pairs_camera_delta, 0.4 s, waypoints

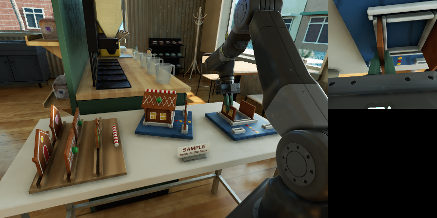R 322 -3 890, 9 100 0, 95 -8 29, 7. Base. Camera 429, 4 -91 -41

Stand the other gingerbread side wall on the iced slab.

position x=+0 y=+1 z=+1 grip=+20 | base forward=+0 left=+0 turn_left=+0.0
